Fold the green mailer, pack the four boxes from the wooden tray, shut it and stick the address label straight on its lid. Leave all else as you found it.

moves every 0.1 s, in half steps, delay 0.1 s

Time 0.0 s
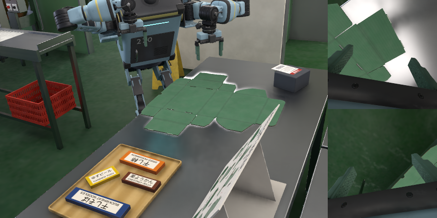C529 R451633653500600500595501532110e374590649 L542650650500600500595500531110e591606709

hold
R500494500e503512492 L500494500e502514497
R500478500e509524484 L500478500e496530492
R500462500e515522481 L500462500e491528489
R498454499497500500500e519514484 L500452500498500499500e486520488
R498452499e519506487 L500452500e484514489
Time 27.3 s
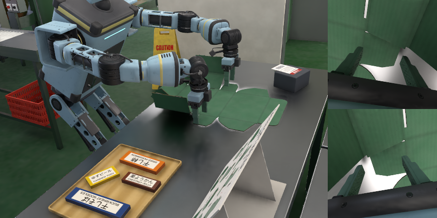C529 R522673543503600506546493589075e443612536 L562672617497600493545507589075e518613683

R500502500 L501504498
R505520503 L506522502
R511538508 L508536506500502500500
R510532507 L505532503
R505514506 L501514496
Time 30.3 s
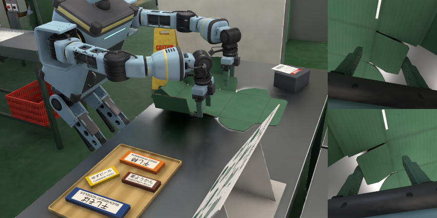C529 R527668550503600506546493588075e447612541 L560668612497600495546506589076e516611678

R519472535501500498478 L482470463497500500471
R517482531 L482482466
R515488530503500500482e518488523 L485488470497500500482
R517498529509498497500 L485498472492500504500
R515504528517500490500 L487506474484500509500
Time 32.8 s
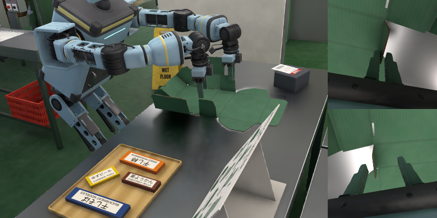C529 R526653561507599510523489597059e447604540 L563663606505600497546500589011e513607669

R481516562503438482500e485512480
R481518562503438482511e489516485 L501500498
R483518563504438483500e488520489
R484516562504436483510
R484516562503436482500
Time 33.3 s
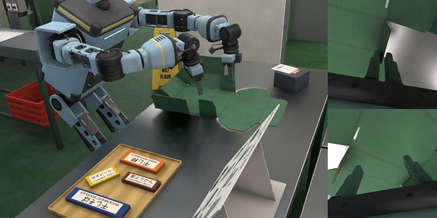C529 R521657578514597519464487592087e442608535 L563662606505600498546500589011e513607668

R484520562503438482508
R486526561503442482500
R491532562504446483500
R497542557502458487500e508526513
R503550548501472488500e512526518
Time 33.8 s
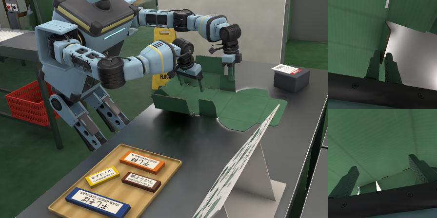C529 R517664594516594530419495559099e442615535 L563663606505600498546500589011e512607668

R506554543501480491500e511528520
R508554537502484494500
R504546522501490496500
R500534507
R500518500
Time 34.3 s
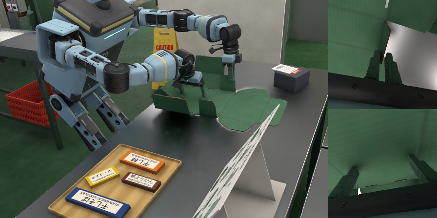C529 R518677604517593533411500546099e444623540 L563663606505600498546500589011e513607668

L500500500
hold
hold
hold
L503500500500500500489
hold
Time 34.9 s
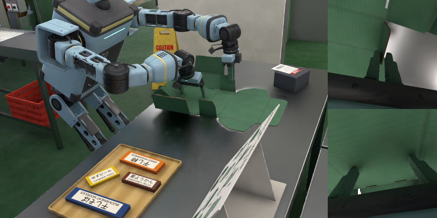C529 R518677604518592534411500546098e444623540 L562663606505600498546500589011e513607668

hold
R498516499
L503500507
L496494509
L485486514
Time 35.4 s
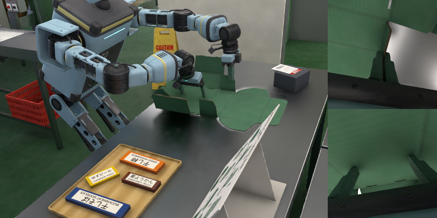C529 R518677604518592534411500545098e444623541 L562662605505600496546501589002e513607669

L475480519
L466478520
L461482521
L455488522e513488544
L452498523e511490540
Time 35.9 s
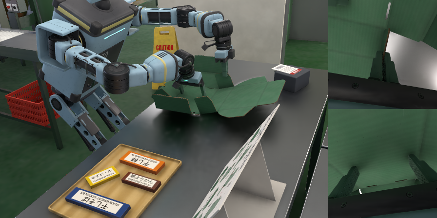C529 R518677604517592534410500544098e444623541 L555658610507600496545500589003e517606680

L451506524
L452516523
L452526523
L454534524
L458542522
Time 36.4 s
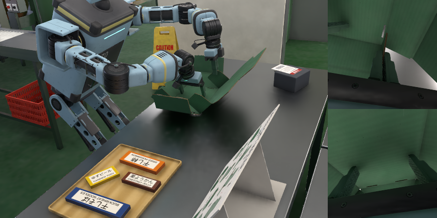C529 R518677604517592534410500545098e444624541 L544658615507600496545501589003e520604691

L463550518
L469554517
L472558515504502505500
R501512496 L480558511
R496490492495502504500 L494544505
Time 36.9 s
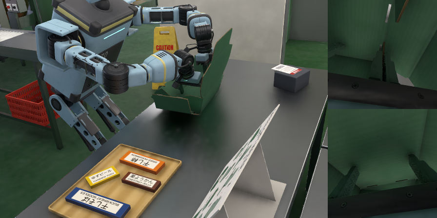C529 R518677604518592534411500545098e444624541 L535665619507600496546500589003e521608698

R489462485491502506503
R477436470489502505500
R462430456489500505505
R452434447488500506500e473450462
R447442443487500508500e467450460
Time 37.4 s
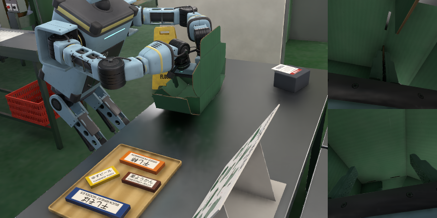C529 R511664596514595526411501546104e442616536 L535668619506600496546500589002e521610698

R441460442487500508500e461466461
R432478443487500508503e452478457
R427494444487500508500e450482460 Le500500497
R427502447487500508500
R440514456490500508500
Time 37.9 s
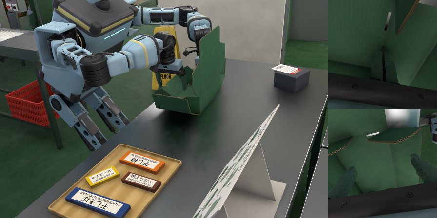C529 R493656581508599514411501546107e430608525 L535668620506600497546500589002e521609698

R457524467493500507500
R478518482
hold
hold
hold
hold
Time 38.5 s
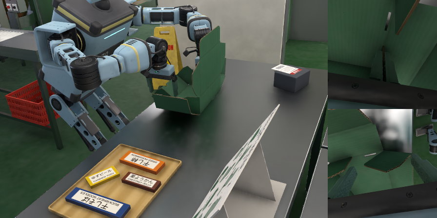C529 R486660575505599510411500546107e423608520 L535668619506600497546500589002e521609698

hold
R503502500
hold
R503502500
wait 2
R519494491
R536488484
R540490481
R537498482
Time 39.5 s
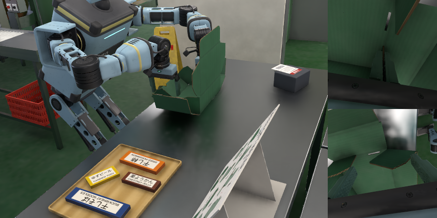C529 R489658574505599510411500546107e425608521 L535668619506600497546500589002e521609698

R541504480
R548506480
R549510478498500499500e523496516
R545512480
R529516486
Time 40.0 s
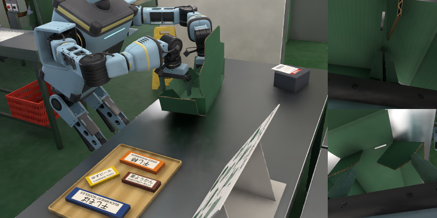C529 R500657569504599510411499546108e431607525 L535669620506600497546500589002e521609698

hold
hold
hold
R523516482498490496500
R539518469498480496485
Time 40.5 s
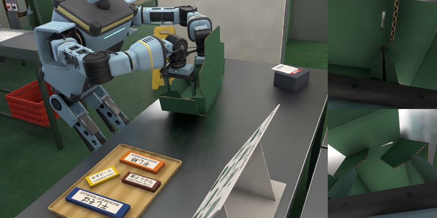C529 R504657568503599511411498546107e433607526 L535669620506600497546500589002e521609698

R530518475
R511518491495494497471
R504514498
R502512501498500499489 L499510502502502504512
R503514500
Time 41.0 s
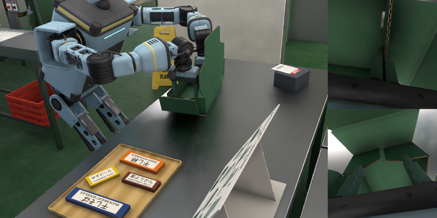C529 R509659564503599510407499537078e435608528 L535669620506600497546500589002e521609698

R500514500 L500502500502500501508
L500494500
R498514499500500500507 L501492498500500500504
L501490498
L500480500499500502505
